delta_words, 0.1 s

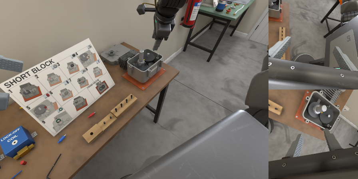R 92 310 533, -10 94 33, 1 -33 94, 54. L -193 143 140, 78 57 26, 47 -26 -84, 110. Base. Camera 623, 0 77 64, 100 0 0

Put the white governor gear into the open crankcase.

R left 2 tipaway 0 L left 1 tipaway 0 B528501562
